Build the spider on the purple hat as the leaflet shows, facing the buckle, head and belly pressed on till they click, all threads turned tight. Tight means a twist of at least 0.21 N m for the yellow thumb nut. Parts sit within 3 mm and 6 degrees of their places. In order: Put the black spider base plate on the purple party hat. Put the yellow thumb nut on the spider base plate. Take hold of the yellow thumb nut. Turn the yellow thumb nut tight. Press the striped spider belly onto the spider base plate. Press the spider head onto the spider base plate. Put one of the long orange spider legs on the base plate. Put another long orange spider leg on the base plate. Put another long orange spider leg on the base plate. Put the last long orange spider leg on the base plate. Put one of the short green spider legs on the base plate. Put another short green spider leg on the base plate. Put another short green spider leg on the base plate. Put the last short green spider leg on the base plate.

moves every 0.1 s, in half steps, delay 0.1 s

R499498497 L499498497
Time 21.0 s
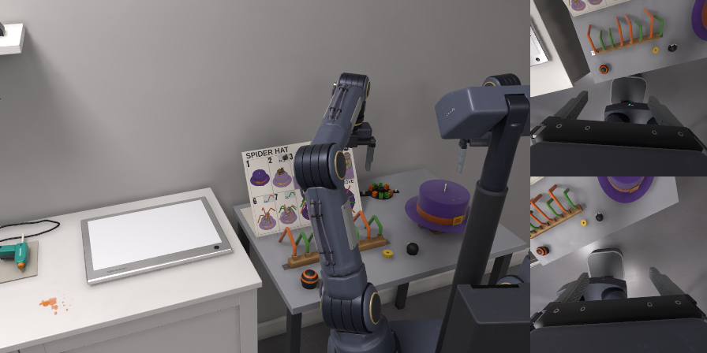C529 R646665549500600500600500503110e675625479 L554665551500600500600500503110e527624479

B503498504
B512492513
L502500501 B524484526
B535478537
B543473546
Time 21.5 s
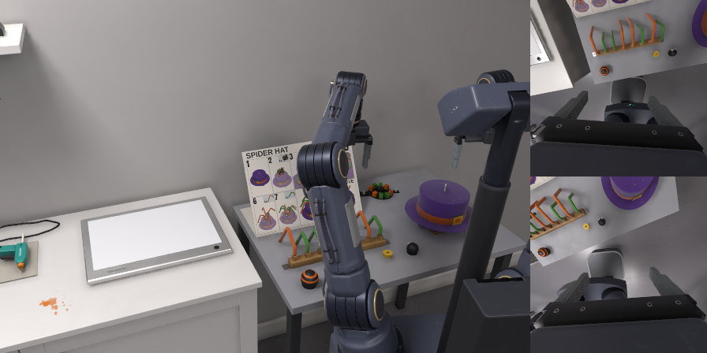C529 R644665561500600500599500510110e678625494 L552665556500600500599500510110e531624484

B549470553
B552468556
B552468556
B548470552
B542475545
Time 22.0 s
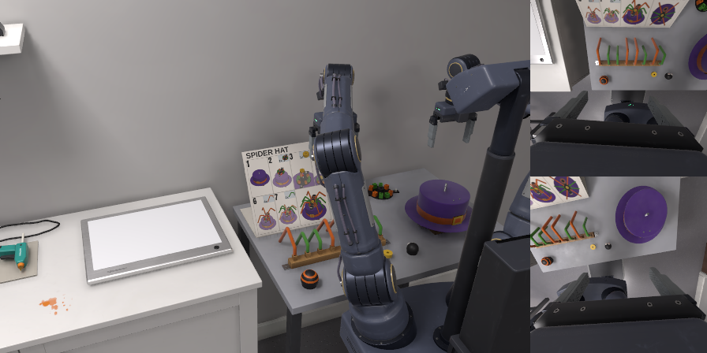C529 R635665598500600500595500530110e681625537 L546665574500600500595500530110e539624498

B534479536
B522485525
B510493512
hold
hold
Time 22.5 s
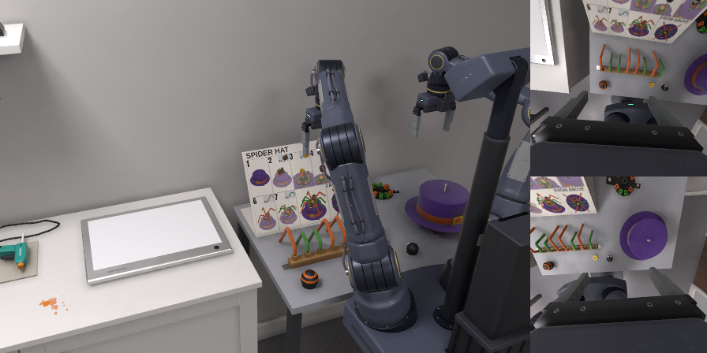C529 R629665610500600500593500537110e680625553 L542665580500600500593500537110e542624503

hold
hold
hold
hold
hold
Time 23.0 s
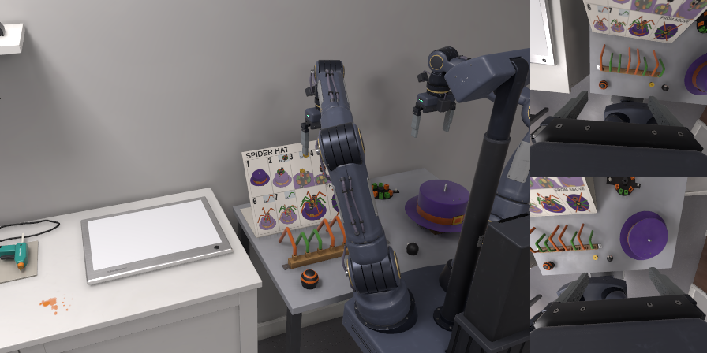C529 R629665610500600500593500537110e680625554 L542665580500600500593500537110e542624503

R497504512500502500500 L473500483
R494514532500504500460 L444500468
R488542554500506500460 L422498459
R486568569500506500460 L417498456
R487584579500508500460 L414500452
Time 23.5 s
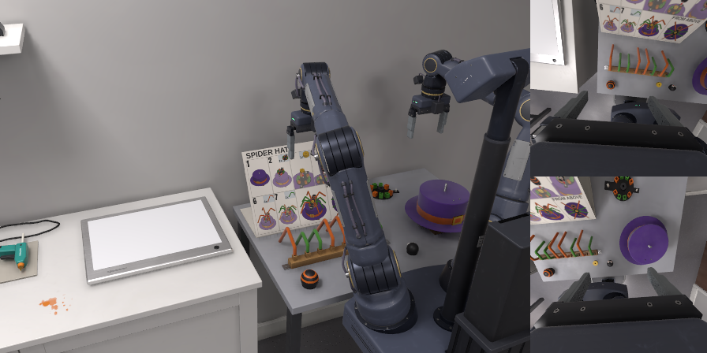C529 R627673620500600499594500534089e676627561 L527665572500600500593500537110e539624497

R486592583502508501460 L413500451
R485594582502508501466 L413498451
R484592579502508501500 L414498452
R485596582503510499500 L413498451
R485594582503510499500 L414498452
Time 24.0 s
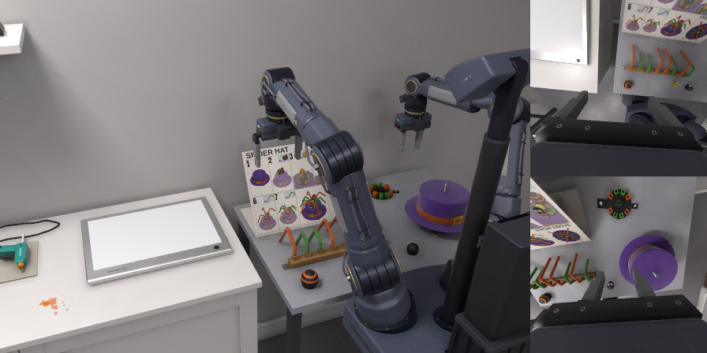C529 R622699643500600499597500526040e667635580 L503665560500600500593500537110e538624492

R484592579502508501500 L416498453
R486594580502508501500 L414500452
R486596580502508501500 L412500453
R486596580502508501500 L413500454
R485596578502508501500 L416498453
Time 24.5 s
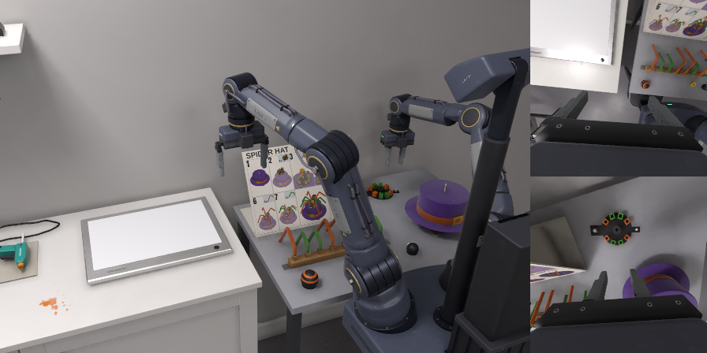C529 R618725665500600499598500518040e657652598 L479665548501600500593499537110e535626495

R486596572502508501500 L418498454
R491590560502506501500 L428498460
R493576545503504499500 L446500469
R497552524 L472498480
R499532506 L492498490
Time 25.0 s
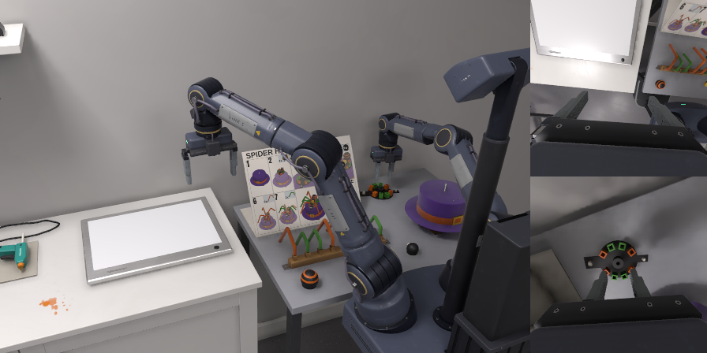C529 R616747679500600499599500514040e648674609 L462665539500600500593500537110e528629502

hold
R501502498
hold
hold
hold
hold
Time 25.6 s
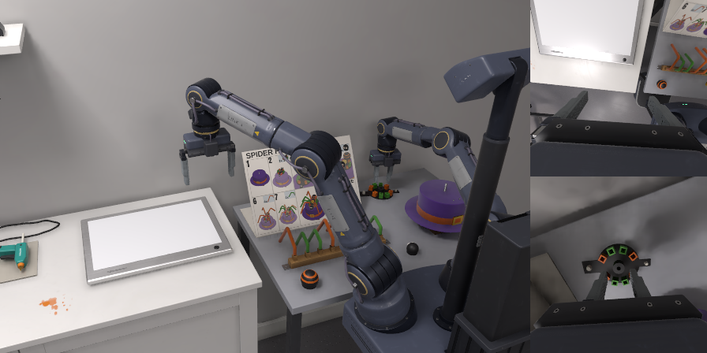C529 R615749680500600500599500514040e648674610 L462665539500600500593500537110e528629502

R504498498
R504496498 L504498498
hold
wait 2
R502526497
R500550496
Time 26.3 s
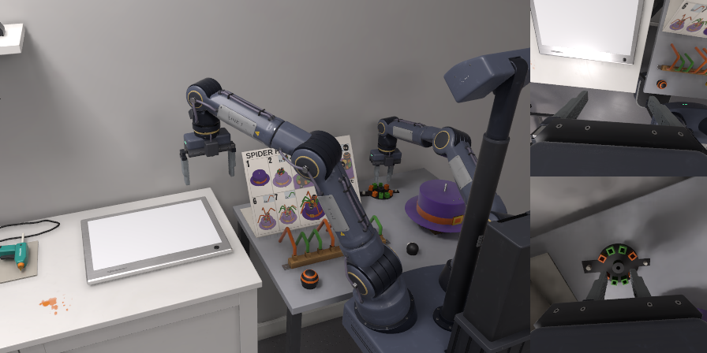C529 R616749680500600500599500514040e648674610 L463665538500600500593500537110e528629501

R502556497
R501546498500500500460
R501528498
hold
hold
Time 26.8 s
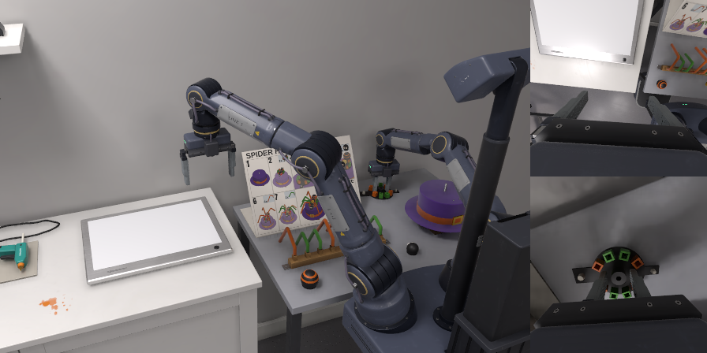C529 R616761679500600500599500514040e647679611 L463665539500600500593500537110e528629501

hold
hold
hold
hold
R501484498
R502464497500502500500
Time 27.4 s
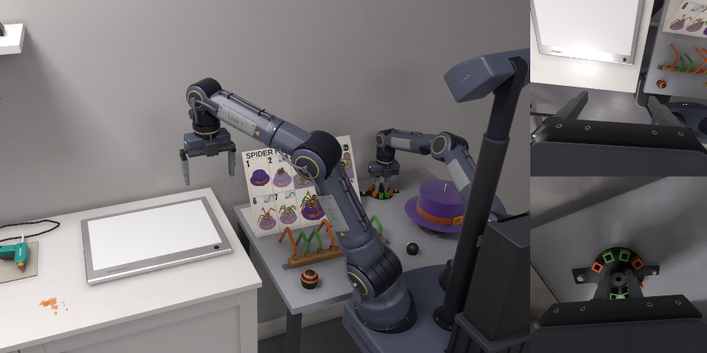C529 R616761679500600500599500514025e648678611 L463665539500600500593500537110e528629501

R510432487500508500500e518462490
R519406477500516500500
R536394457499530502500
R551396437499544502500
R562402426500554500500
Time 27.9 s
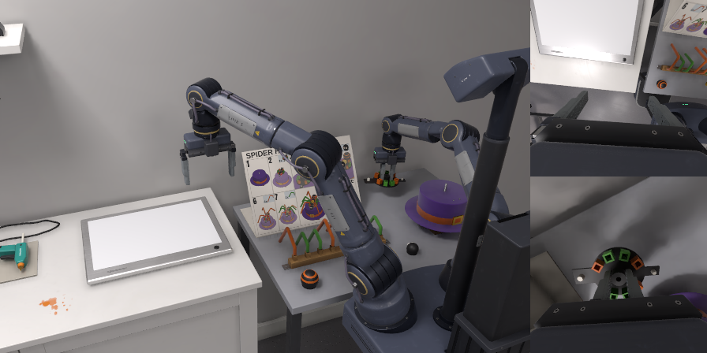C529 R621739672500600500600500496025e657658602 L463665539500600500593500537110e528629501

R569410418498560499500
R573414411497564501500
R575422410497566501500
R578426407498568499500
R580432404498570499500
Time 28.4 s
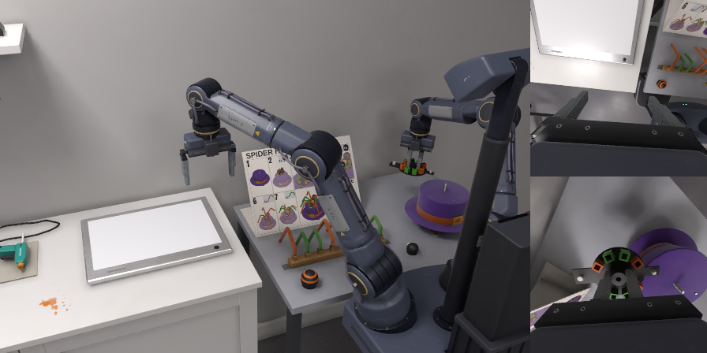C529 R640716650500600500581500442025e672634578 L463665538500600500593500537110e528629502

R578448405500568500500
R573472411500564500500
R554512435497548501500
R533546462497528501500
R515546483498512499500
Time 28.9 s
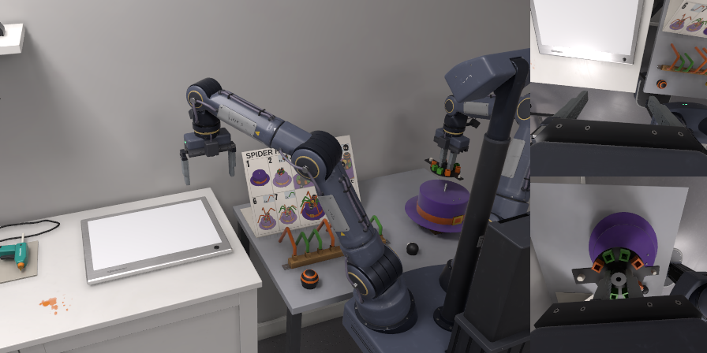C529 R657710629500600500541500409025e681627558 L463665538500600500593500537110e528629502

R506530494500504500500
R501512498
hold
R501498498
hold
R501500498
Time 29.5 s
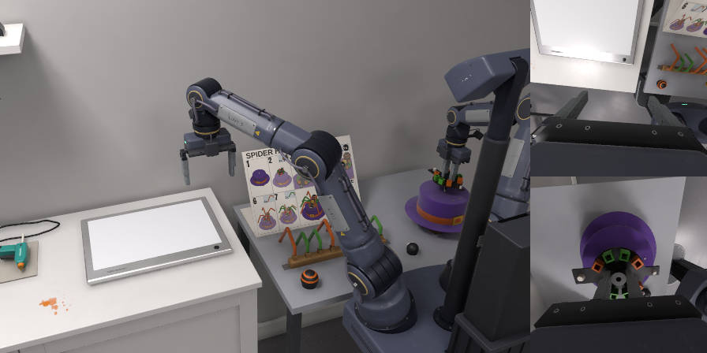C529 R658716627500600500538500407025e681627559 L463665539500600500593500537110e528629502

R500506500500502500500
R500512500500504500500
R501518498 L501498498
R501520498
R501514498
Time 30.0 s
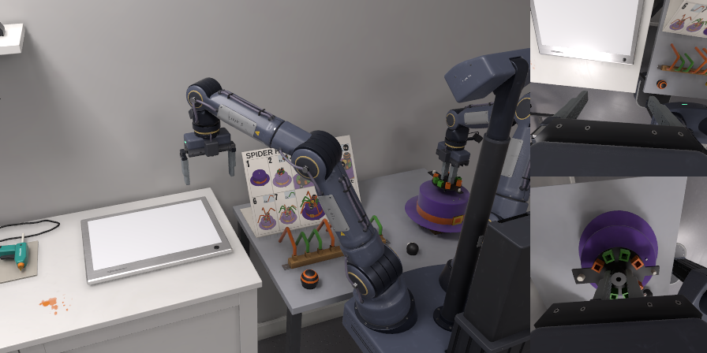C529 R658720628500600500536500407025e680627561 L463665538500600500593500537110e528629502

hold
hold
hold
R501516498
R501534498
R501534498
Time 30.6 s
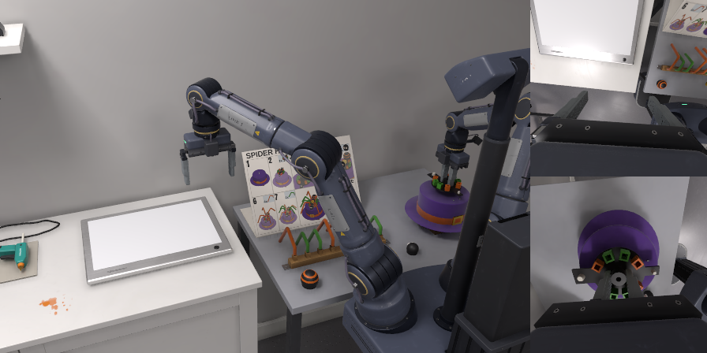C529 R658723627500600500536500407025e679628563 L463665538500600500593500537110e528629502

R501522498
R501510498
hold
hold
R501504498500500500510
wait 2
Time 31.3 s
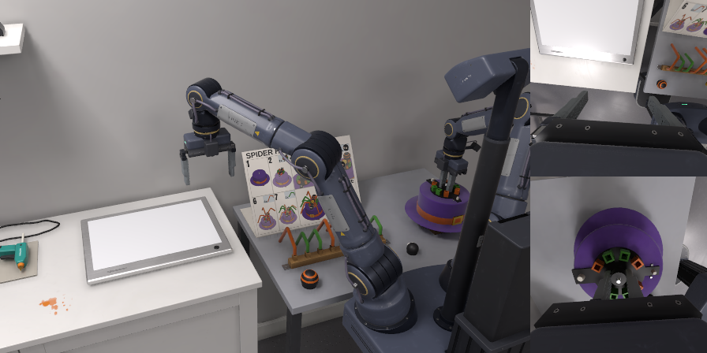C529 R658727628500600500536500407025e679628564 L463665538500600500593500537110e528629502

hold
hold
hold
R501494498
R501480498
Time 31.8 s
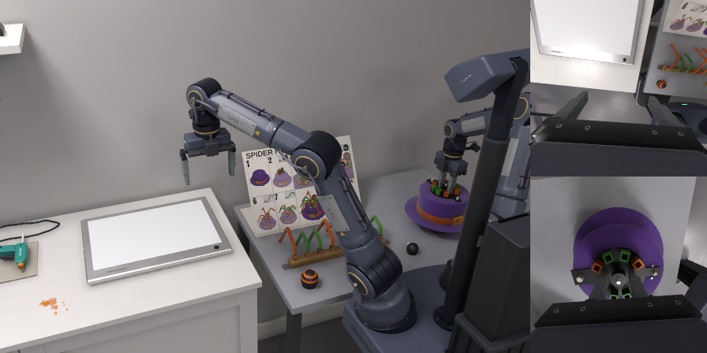C529 R658728627500600500536500407035e679628564 L463665538500600500593500537110e528629502

R499462497
R490444489500490500500
R475436475500474500513
R448458454500446500500
R423492434500420500500
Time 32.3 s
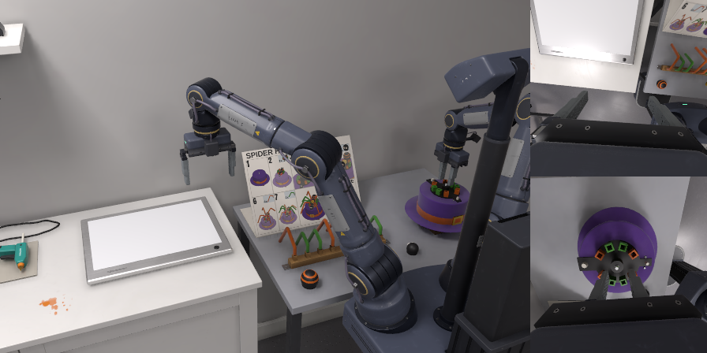C529 R654716624500600500548500412035e681626556 L463665538500600500593500537110e528629502

R410524421500406500500
R408544417500404500500
R408554417500404500500
R406558416499402502500
R406558416499402502500
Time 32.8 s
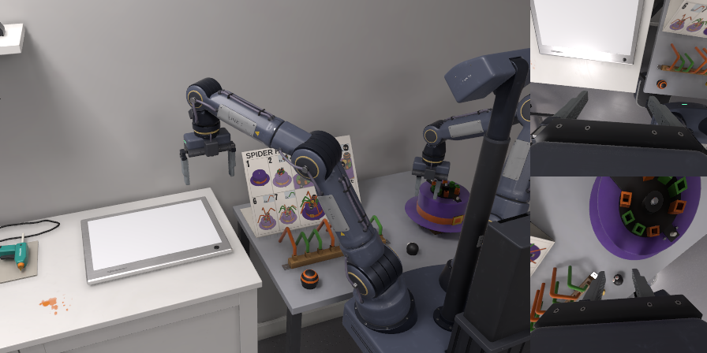C529 R629725603501600500598499482048e677626559 L463665538500600500593500537110e528629502

R408560417499404502500
R412560422499408502500e438520563
R416564427499414502500e428526564
R436560444499434502500e430526553
R460552461500456500500e441522539
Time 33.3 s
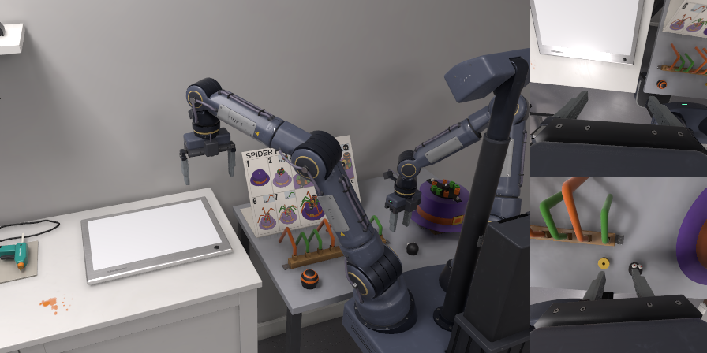C529 R605742583501600500578500562048e659631574 L463665539500600500593500537110e528629502

R482540480501478503500
R494526494
hold
R503502499
R503500499500500500500
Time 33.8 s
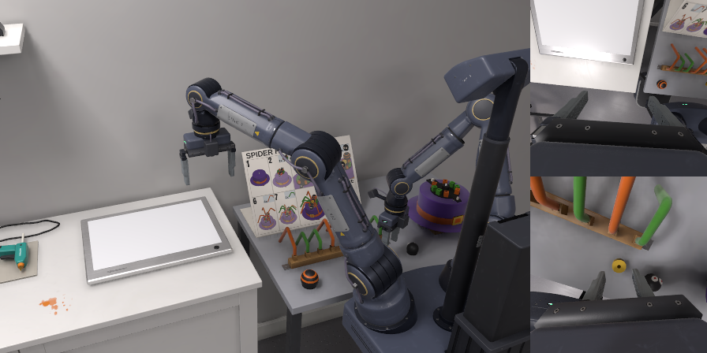C529 R601750579500600500568500573048e654633577 L463665538500600500593500537110e528629502

hold
R502502501
R502524501
R501548503
R502554501
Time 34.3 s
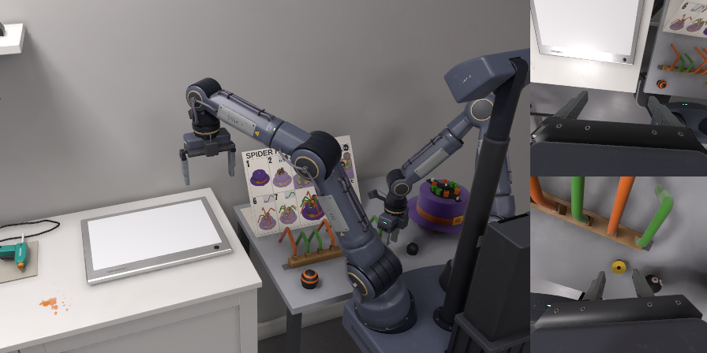C529 R601754579500600500568500573048e649636580 L463665538500600500593500537110e528629502

R503546499500500500460
R503526499500500500460
R503508499500500500460
hold
hold
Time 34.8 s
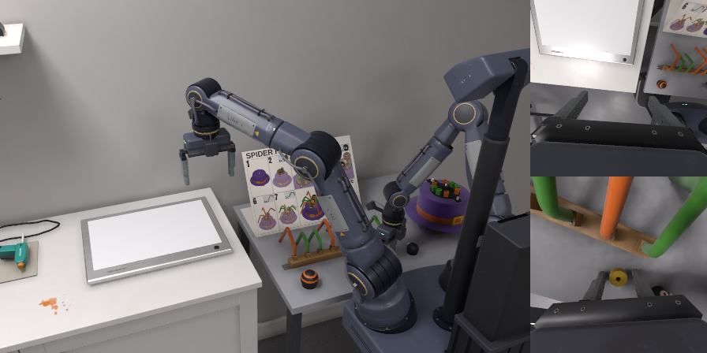C529 R601762580500600499568500573043e644639583 L463665538500600500593500537110e528629502

R501498498502500501465
hold
R503500499500500500500
R503500499
hold
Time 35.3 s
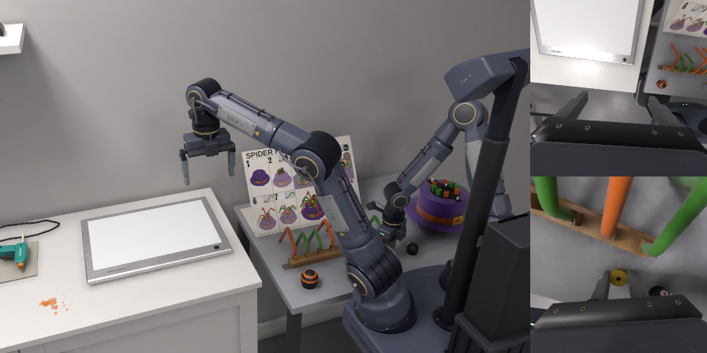C529 R601762580500600500568500573030e644638582 L463665538500600500593500537110e528629502

hold
R503484499
R504466500500498500500
R516442512500486500500
R533422527500468500500
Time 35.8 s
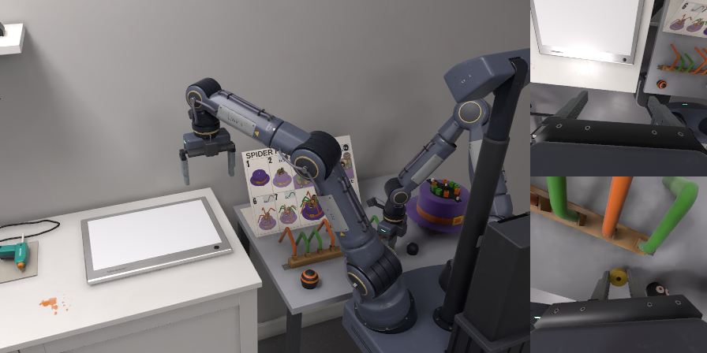C529 R602755581500600500565500576030e651635580 L462665538500600500593500537110e528629502

R557416545500446500500
R575418561500428500500
R583428568500420500500
R583436568500420500500
R582440569500418500500
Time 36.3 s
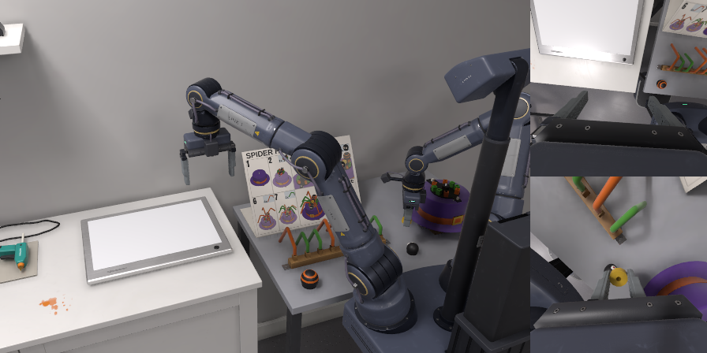C529 R620735596499600500507500600030e678630568 L463665538500600500593500537110e528629502

R584442570501418498500
R585442569501416498500
R586442570501414498500
R588444571500414500500
R585448571500414500500
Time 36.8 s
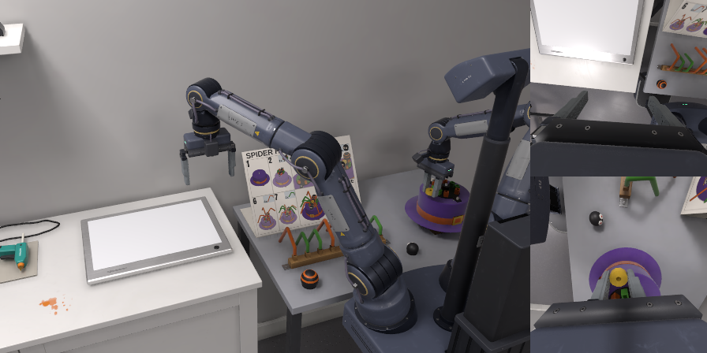C529 R643719615500600499435500576030e687629559 L463665538500600500593500537110e528629502

R583456568501418498500
R563478551501436498500
R541500532500458500500
R519514514502480501500
R507518504
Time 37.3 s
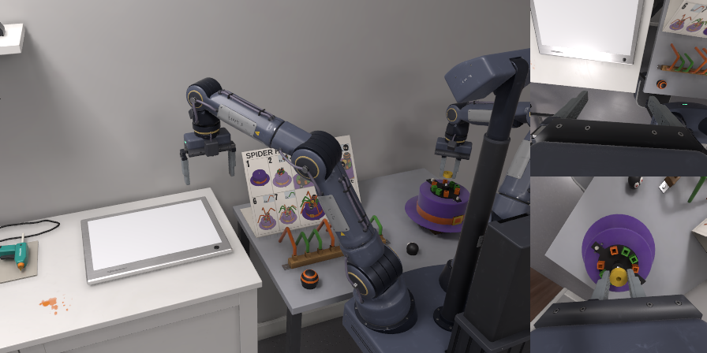C529 R658715628500600499406500535030e690630561 L463665539500600500593500537110e528629502

R499512497
hold
hold
R501500498
R501510498
R501522498
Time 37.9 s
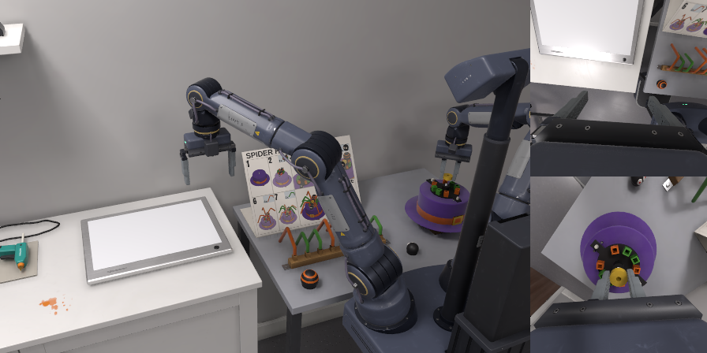C529 R658717627500600500406500535030e690631561 L463665538500600500593500537110e528629502

R501524498
R501518498500506500500
R501510498500532500500
R501502498500562500500
R501502498500588500500
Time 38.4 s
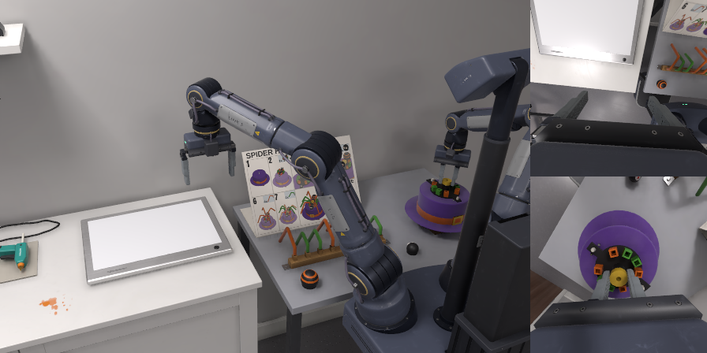C529 R658721627500600500413500550030e689631563 L463665538500600500593500537110e528629502

R501502498500602500500
R501502498500610500500
R501502498500612500500
R501502498500610500500e498500503
R501502498500612500500
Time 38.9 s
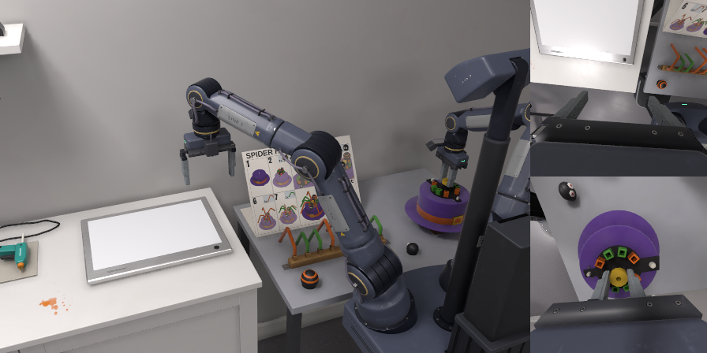C529 R657721628500600500490500600030e688630563 L463665538500600500593500537110e528629502

R501502498500612500500
R502502497500610500500
R502502497500610500500
R502502497500614500500
R502502497500612500500
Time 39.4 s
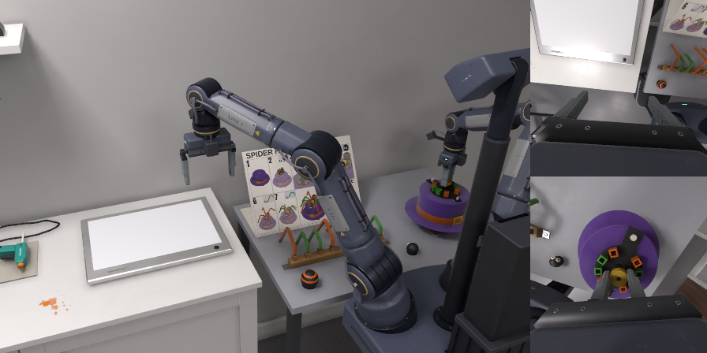C529 R658721628500600500580500559030e686629562 L463665539500600500593500537110e528629502

R502502497500610500500
R502502497500610500500
R500502496500612500500
R500502496500610500500
R500502496500608500500
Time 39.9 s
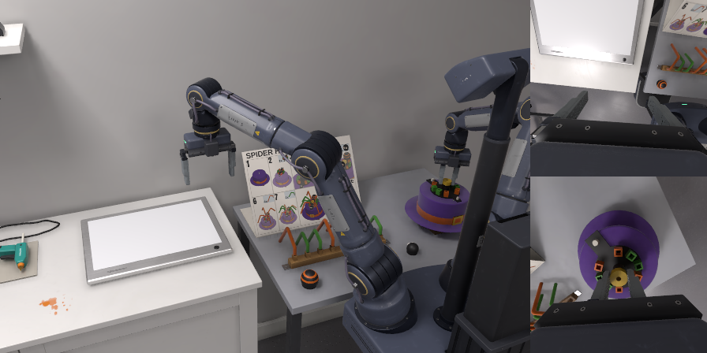C529 R658721628500600500592500462030e683629562 L463665539500600500593500537110e528629502

R500502496499612502500
R499502497499610502500
R499502497500612500500
R499502497500610500500
R499502497499610502500
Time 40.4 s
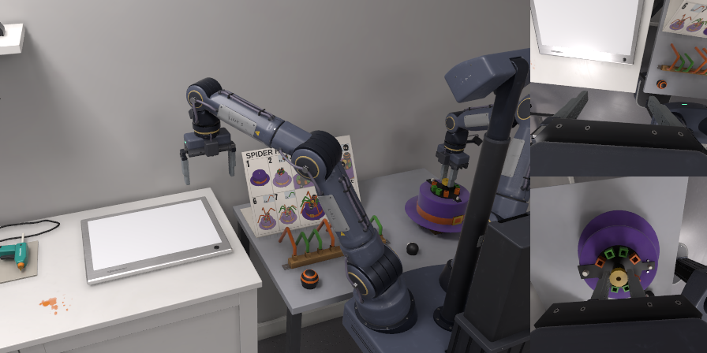C529 R658721628500600500515500401030e681628561 L463665538500600500593500537110e528629502

R499502497500610500500
R499502497500596500500e499502502
R499502497500580500500
R499502497500548500500
hold
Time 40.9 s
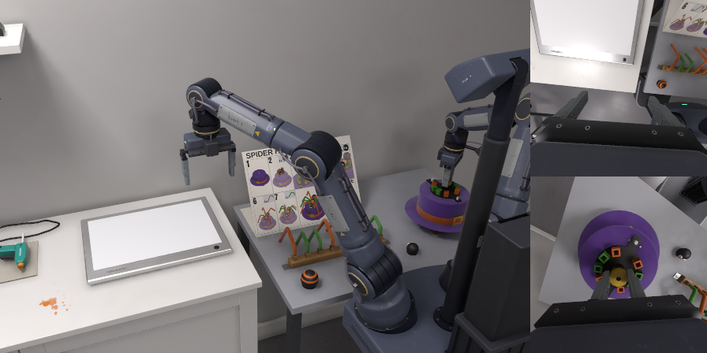C529 R658721627500600500435500424030e680628561 L463665539500600500593500537110e528629502

hold
R498498499
R498494499
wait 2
R498492499502500501510
R498492499502500501508
hold
